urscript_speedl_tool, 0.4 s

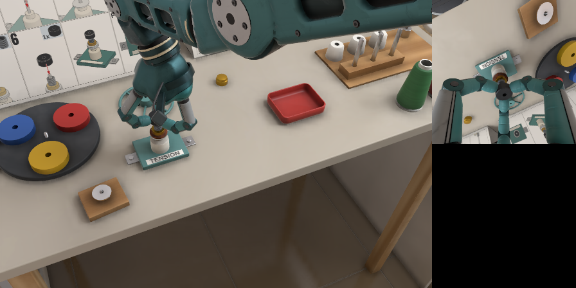R -98 571 567, -19 98 10, -85 -22 49, 22, tips 0 -20 135, 17 10 136, -16 9 135. Camera 648, 1 74 67, 100 -1 0

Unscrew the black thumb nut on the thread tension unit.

speedl(in_tool([0.004, -0.002, -0.001, 0.00, 0.49, -2.17]), a=5)
rq_move(243)
set_thumb([0.000, 0.000, 0.000])
set_index([0.000, 0.000, 0.000])
set_middle([0.000, 0.000, 0.000])
